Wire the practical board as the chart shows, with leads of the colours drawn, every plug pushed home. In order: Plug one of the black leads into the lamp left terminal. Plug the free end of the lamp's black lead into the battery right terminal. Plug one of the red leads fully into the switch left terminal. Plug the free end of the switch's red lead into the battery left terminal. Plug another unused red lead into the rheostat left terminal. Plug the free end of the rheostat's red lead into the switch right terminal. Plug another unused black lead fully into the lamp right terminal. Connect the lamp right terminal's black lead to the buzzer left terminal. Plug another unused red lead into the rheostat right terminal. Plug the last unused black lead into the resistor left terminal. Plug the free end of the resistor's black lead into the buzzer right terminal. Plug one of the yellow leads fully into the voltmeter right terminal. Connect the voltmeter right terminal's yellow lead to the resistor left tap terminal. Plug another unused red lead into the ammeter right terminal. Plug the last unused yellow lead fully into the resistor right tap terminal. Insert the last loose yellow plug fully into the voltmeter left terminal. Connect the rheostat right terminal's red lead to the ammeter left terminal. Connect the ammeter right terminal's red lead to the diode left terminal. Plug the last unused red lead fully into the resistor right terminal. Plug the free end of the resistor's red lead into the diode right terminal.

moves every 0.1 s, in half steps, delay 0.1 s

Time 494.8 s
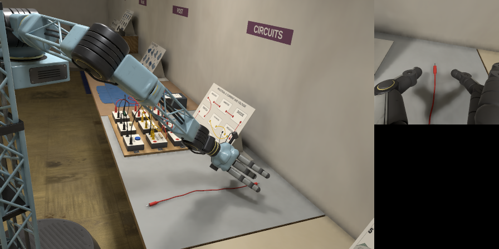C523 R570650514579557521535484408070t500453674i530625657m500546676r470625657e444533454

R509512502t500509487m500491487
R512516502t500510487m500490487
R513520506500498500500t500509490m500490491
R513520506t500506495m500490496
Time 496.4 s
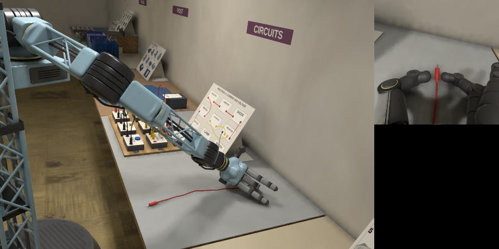C523 R580666517578557525540484410016t500477657i530624658m500516658r470623658e447553460

R500514500t500501502i500501499
Ri500503497
Ri500503497r500502498
Ri500505496r500504496
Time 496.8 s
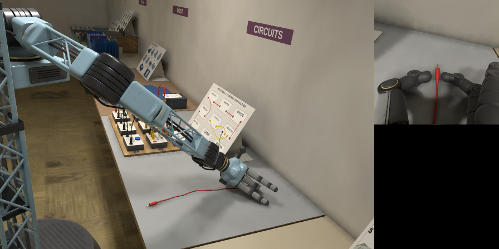C523 R580666518578557525540485410020t500478657i530620661m500520660r470624658e447553460

Ri500503497r500504495
R505514494t500500502
R506512489i500504496
hold
Ri500505496
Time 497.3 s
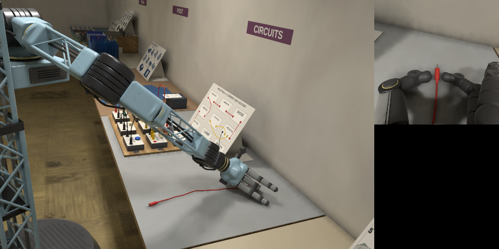C523 R580666517578557525540485410020t500477658i530620661m500520660r470624658e447553460

Ri500505496
R504514495
Rt500502501i500501499m500499501r500502497
Rt500505500m500496500r500502498
Rm500495500r500502498
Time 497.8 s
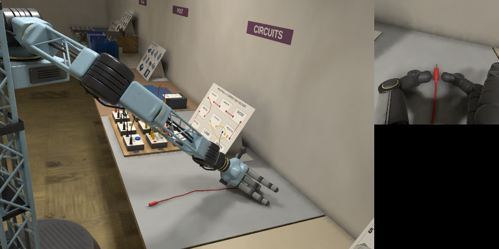C523 R580666517578557525540485410020t500477658i530623658m500520660r470623658e447553460

Rt500505500m500495500r500502498
Rt500504500m500495500
Rt500504500m500495500
Rt500504500m500495500
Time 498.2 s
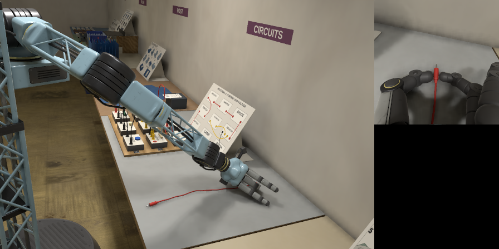C523 R580666517578557525540485410010t500481658i530623659m500514660r470623659e448553461

Rt500504500m500495500
Rt500505500m500495500
Rt500500499m500499500
Rt500506496i500500499m500491494r500500499
